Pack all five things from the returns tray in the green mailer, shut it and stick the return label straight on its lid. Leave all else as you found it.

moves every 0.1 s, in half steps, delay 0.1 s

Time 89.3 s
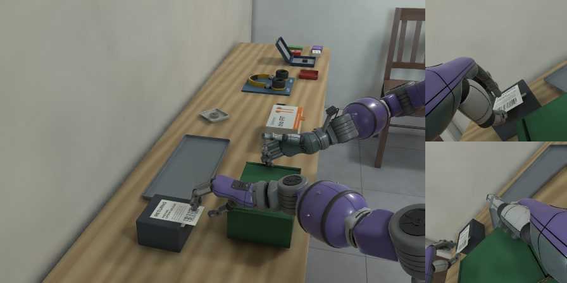C527 R539643505443522421423522561000t565596580i523580605m504584612r487578606e647626571 L491650463439577518574564478025t515473624i521433625m504433625r487432622e581612387

Rr499501500 L475526507
L485514504
Rr498501501
hold
Rr498502501 Lt500498500i500502500m500502500r500503500
Lt500496500i500504500m500504500r500505500
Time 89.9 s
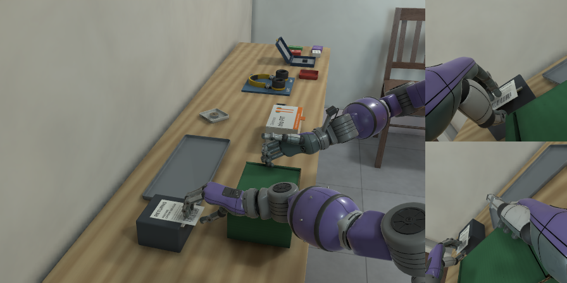C527 R539643505443522421423522561000t565596580i523580605m504584612r487578606e647626571 L487655464439577518574564478025t515473624i521433625m504433625r487432622e580615392

Li500504500m500505500r500505500
Rr499501500 Lt500496500i500504500m500505500r500505500
Lt500497500i500504500m500505500r500505500
Lt500497500i500504500m500505500r500505500
Lt500497500i500505500m500505500r500505500
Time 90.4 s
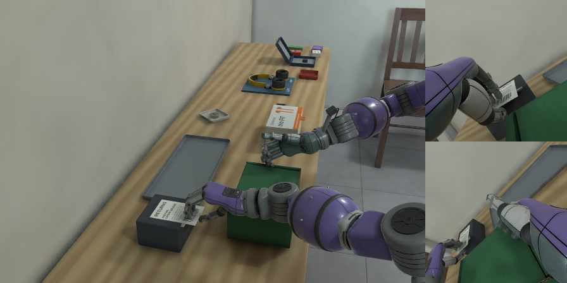C527 R539643505443522421423521561000t565596580i523580605m504584612r487578606e647626571 L487655464439577518574564478016t515469624i521438625m504438625r487438622e580615392

Lt499497500i500505500m500505500r500505500
Lt499496500i500505500m499500500r500505500
Li500505500m500500499r500505500
Lt500499500i500505500r500504500
Lt500494498i500503498m501503499r500503500
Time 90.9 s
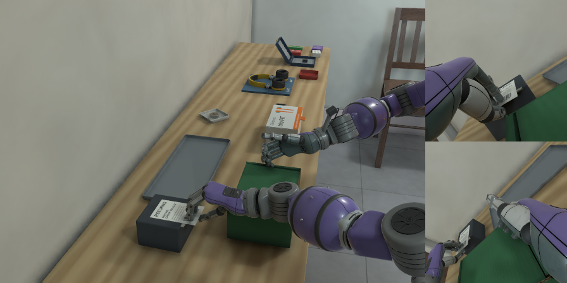C527 R539643505443522421423522561000t565596580i523580605m504584612r487578606e647626571 L487654464439577518574564478009t515467625i521445626m504442626r487446622e580615392

Rr499502500 Lt501491498i500504498
Lt501490497m500504500
Lr501502499
hold
L498504501
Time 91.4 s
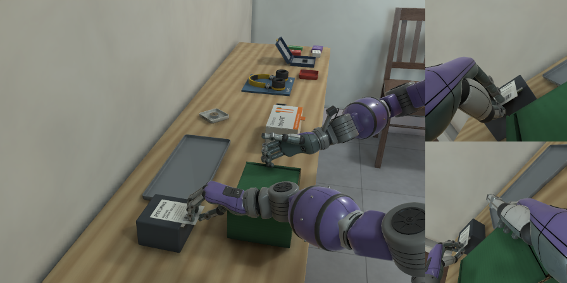C527 R539643505443522420423522560000t565596580i523580605m504584612r487579606e646626571 L487654464438577518573564478005t515466624i521447625m504444625r487449622e580615392

L498504501i499503499
Rr499501500 L500494500t501491498i499504499m500503499r500501500e495490497
L500484500t501489497e494484493
L498470501t501489497i500506498m500504498r500502499e494480491
Rr499501500 L498458501t501491497i500508497m500503499r500503498e492476492
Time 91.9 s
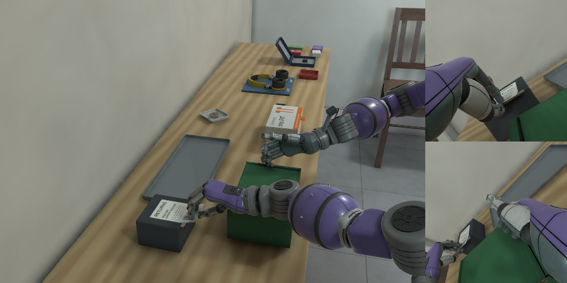C527 R539643505443522420423522561000t565596580i523580605m504584612r487578606e646626571 L487652464438577518574564478001t515462624i520447625m504446625r488449622e579613392

L506432498t501491497i500510496m500504499r500502499e492462479
L516410498t501491497e494452470
L525400500t501490496i499509496m501504498e496448468
L537406507t501488496i499510496m501505498r500501500e497454474
L557428526502500506500e498476486
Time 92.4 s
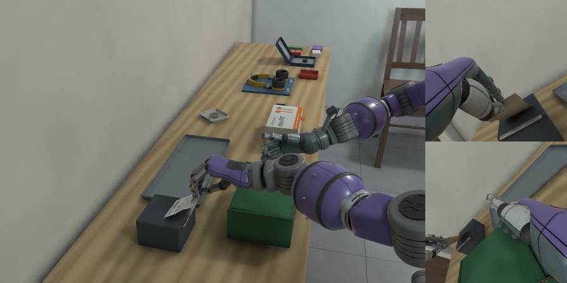C527 R539643505443522421423522561000t565596580i523580605m504584612r487578605e647626571 L490634464439577518574564478000t515459623i521449625m504447625r488451621e578604386

L574456546503498510500t501486495i499511496
L584482560503496512500t501485494i498512495m500506497r500501500
L588494566503496512500t501483494
L591504569503496512500t502482493i498513494m500507497r500502499e493534545
L588504566503496512500t502481492e492530554
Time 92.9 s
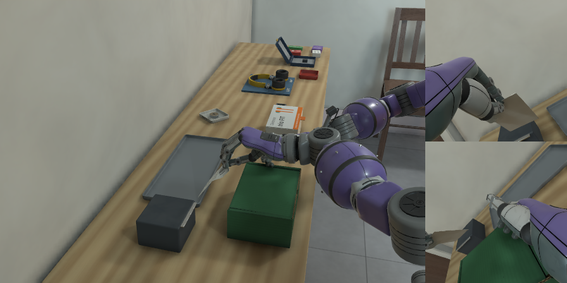C527 R539643505443522420423522561000t565596580i523580605m504584612r487578605e646626571 L508623475433572518569570481000t515459623i521449625m504448625r488452621e577604388

Rr498501501 L585502564503496512500t502480491i498515493m500508496e493532558
L584504558503498512500e495534559
L561502535
L540502512
L516500498
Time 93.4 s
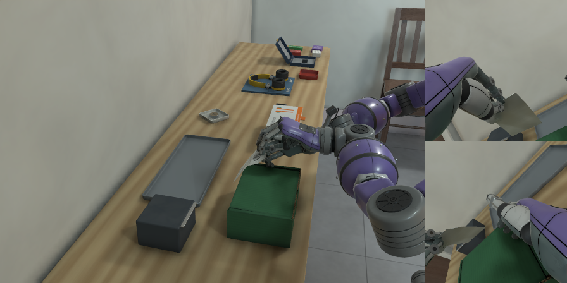C527 R539643505443522421423521561000t565596580i523580605m504584612r487578606e646626571 L528623489426564518563576484000t515459623i523450625m503448625r488454620e576612401

Rr499501500
hold
hold
hold
L505526495504492499500
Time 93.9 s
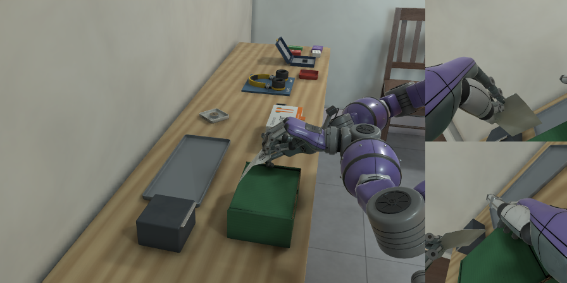C527 R539643505443522421423521561000t565596580i523580605m504584612r487578606e646626571 L531623489426564518563576484000t515459623i523450625m503448625r488454620e576613401

L512548491508488498500
L518554491506490498500t502480491i496516492
L521544492e513522501
L527540493e512516497
L529540492e511518495
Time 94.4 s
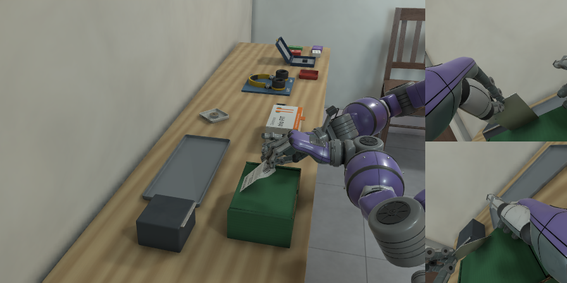C527 R539643505443522421423521561000t565596580i523580605m504584612r487578606e646626571 L535633487425564516564576491000t515459623i522450625m503448625r488454620e579619402

L530544494e514524496
L528546495e516524498
L523546494e516522498
Rr499502500 L519546495e514520498
L510530497
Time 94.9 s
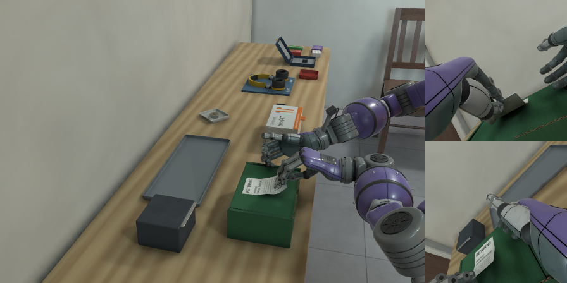C527 R539643505443522421423521561000t565596580i523580605m504584612r487578606e646626571 L542644486425564516564577491000t515459623i522450625m503448625r488454620e583624401

hold
L498506501r501504498
hold
L498504499
Rr499501500 L495502495500506500500
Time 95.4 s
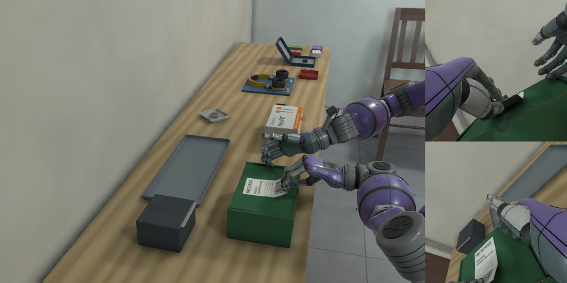C527 R539643505443522420423522560000t565596580i523580605m504584612r487579606e646626571 L543647485425564516564577491000t515460624i522450625m503449625r487452621e584626401

L494502493499512496500t502484494i498512495m501505497r501503499
L488496495496510485500t500494498i499504498m500502499r500501500
L482492496492504471500t499500500i500499500m500499500r500499500
L480490501490500463500t499501500m500498501r500498500
L482492503490500461500t499499499m500499500r500499500e478466504
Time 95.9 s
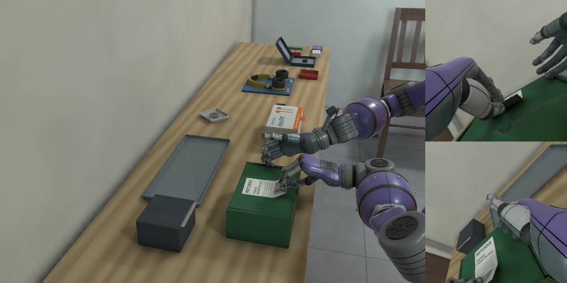C527 R539643505443522420423522560000t565596580i523580605m504584612r487578606e646626571 L542647485433571519570570485000t516461624i521450625m503449624r487452621e582622397

L482494503487500460500t499500499i500499500m500499500r500499500e477462506
L482496503487502460500t499501500i500498500m500497500r500498500e479464508
Rr499501500 L484498502490502461500t499508500i500488500m500490500r500492500e482470511
L485502504490500461500t499505500i500494500m500495500r500492500
L483504505488500462500t499512500i500491500m500492500r500487500
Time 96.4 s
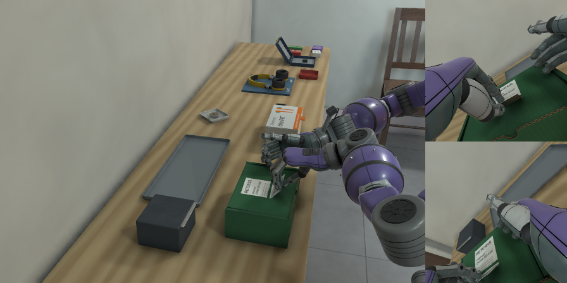C527 R539643505443521420423522560000t565596580i523580605m504584612r487578606e646626571 L539646485460591511589541479003t516464624i522446625m504444625r487448621e578614399

L483504505488500462500i500497500m500496500r500493501
L485506504490500461500t499512500i500491500m500491500r500490501
L486506504490500461500t498507500i500495500m500496500r500496500
L490506503490502463500t498509500i499493501m500493501r500493500e488476524
L490506503490502463500t498507500i499495501
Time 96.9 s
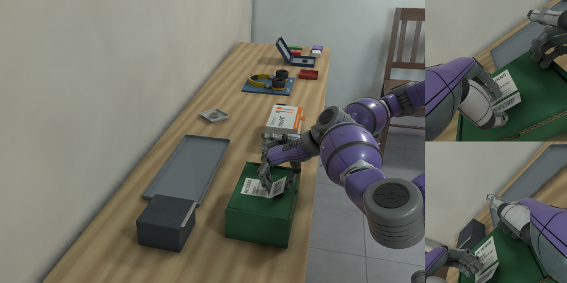C527 R539643505443522420423522560000t565596580i523580605m504584612r487578605e646626571 L537648486494600502597507477030t516478624i522434625m503434625r487433622e574610404

L492506502491500465500
Rr499501501 L494508502492500469500t499504500i500497500m501497500r501497500
L502504499494500479500t501496501
L510504497496500485500t501497501i500495500m500495500r500495500
L512504497497500490500i500495500
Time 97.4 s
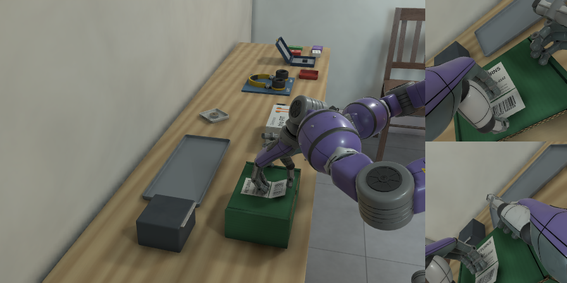C527 R539643505443522420423522560000t565596580i523580605m504584612r487578606e646626571 L537648486521598495595478477042t514485624i521428626m504428625r488428622e572605411

L510506497i501494500m500496500r500496500
Rr499501500 L510506497498500501500t500502500i501494500m500496500r500496500
L512506497499500502500t500501500m500498500r500498500
L510508497501500504500t500505500i500493500m500495500r500495500
L510508497501500504500i500494500
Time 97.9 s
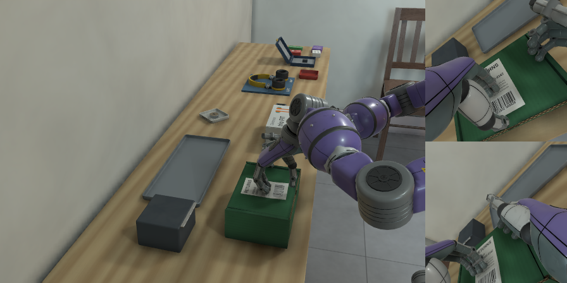C527 R539643505443522420423522560000t565596580i523580605m504584612r487578606e646626571 L539648485524597494594476477047t515483625i521421625m504422626r487422622e572605410

Lm500497500r500497500
Li500496500
hold
hold
L515508496499500504500
Rr499501499 L531510492501500510500i501498501
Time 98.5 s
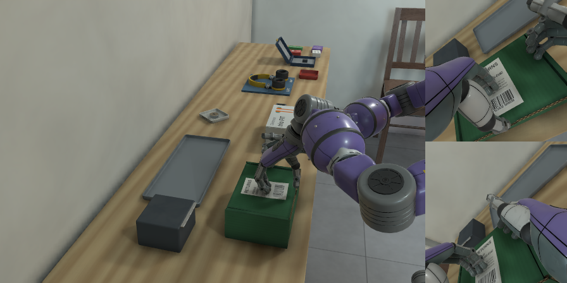C527 R539643505443522420423522560000t565596580i523580605m504584612r487578606e646626571 L540648485521598495595478477054t515487625i521417625m504419626r487418622e572606409

L544510480
L544510470i501503501
L515508477i500506500
L477508492499500498500i499507500e497492495
Rr499501501 L448506506i499506500
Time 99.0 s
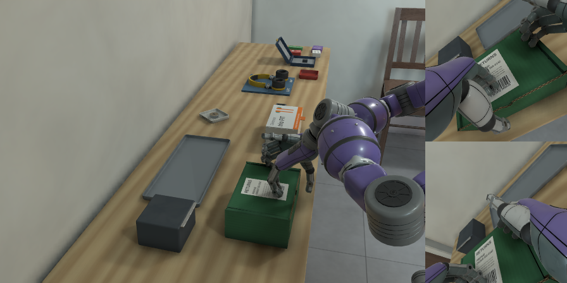C527 R539643505443522420423522560000t565596580i523580605m504584612r487578605e646626571 L547648481516599496596483477056t515487625i523414626m504419626r487418622e574608403

L433504512i499501500
L428504517i499498500
L431504520i499497500
L448504530i499495500
L472504543i500494500m500497501
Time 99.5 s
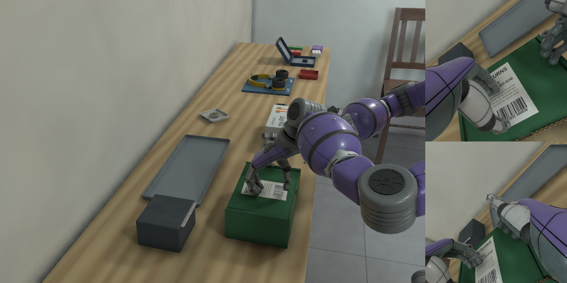C527 R539643505443522420423522560000t565596580i523580605m504584612r487578606e646626571 L532648484517598496596482477050t515487625i521423625m504421625r487418622e572605409

L499506550i500494500
L523506546i501494500m500496500
L547508523i501495500e502504508
Rr498501500 L564508500
L570508483
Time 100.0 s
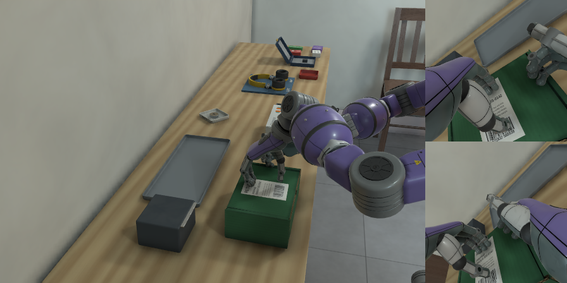C527 R539643505443522420423522560000t565596580i523580605m504584612r487578606e646626571 L533648494517599496596483477056t515487625i520416625m504417625r487418622e571605418

L573508480i501502501m500502500
L574508482i500504501
L572508483i500505501
L546508488i500506500
hold
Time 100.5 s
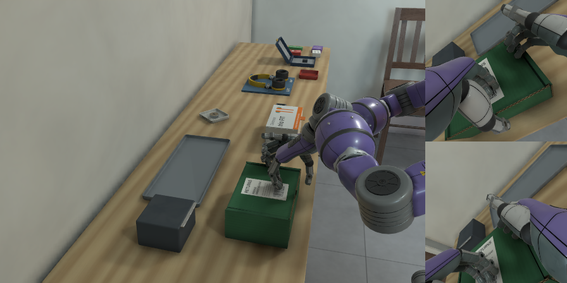C527 R539643505443522420423521560000t565596580i523580605m504584612r486578606e646626571 L550649490516599496596484477056t515487625i521415626m504418625r487418622e573609411

Rr499502501 Li500505500
hold
R501504502 L504502499500500500500t500504499i499500500m500497500r500497500
R501490502 L503486497502500514500t500509499i499492500m500491500r500491500
R502474501r499501500 L501468489505500528500t500514500i500483500m500486500r500486500e496486478
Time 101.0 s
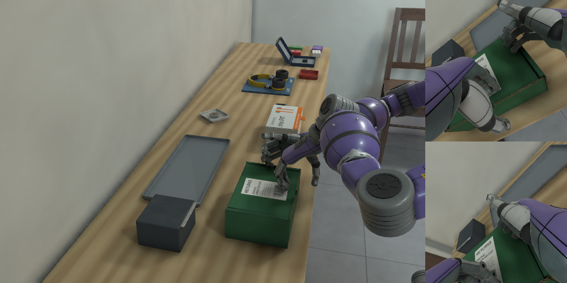C527 R539643505443522420423522560000t565596580i523580605m504584612r487579606e647626571 L553649489516599496596483477054t515488625i521420625m504418625r487418622e573609410

R514462505 L497458472509500535500t500517500i500481500m500483500r500485500
R527462509r501499499 L490460453510500539500t500517499i500485499m500483500r500487500
R540464516e531470529 L484466440510500539500i500491499r500491500
R549472520e541468530 L483472434508500537500i500495499r500492500
R553474521e548468531 L482472432508500537500
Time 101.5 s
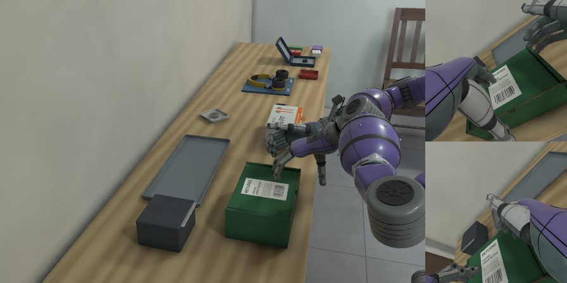C527 R544635507443522421424522561000t565596580i523580605m504584612r486579606e650621575 L550640481487599503596514477096t515511623i521397625m504395625r487398622e574607399

R556474522 L482472432510500537500
R555474521e556478522 L483474434510500537500
R555474521 L480474433510500537500
R553476521 L481474435508500537500
R553474521 L481474435508500537500e550484423
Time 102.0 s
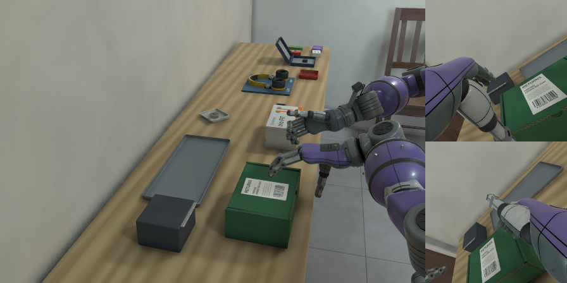C527 R558628513443522421424522561000t565596580i523580605m504584612r487579606e663613582 L544632464455589511586546479096t515512623i521394624m504393625r487393622e583605377

R553474521 L481474435510500537500
R551474520e556456514 L481476437509500535500
R532484512 L487486460506500521500
hold
L498500499501500502500
